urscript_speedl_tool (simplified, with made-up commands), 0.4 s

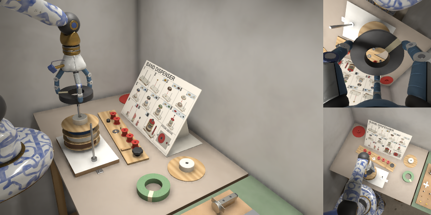R -309 431 945, -1 100 0, -47 0 88, 119, tips 0 -68 147, 58 34 148, -59 34 147. Base. Camera 676, 2 46 89, 100 -4 0

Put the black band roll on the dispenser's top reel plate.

speedl(in_tool([-0.005, -0.020, 0.061, 0.00, 0.00, 0.00]), a=5)
rq_move(68)
set_thumb([0.000, 0.000, 0.000])
set_index([0.000, 0.000, 0.000])
set_middle([0.000, 0.000, 0.000])
set_base([0.000, 0.000, 0.000])
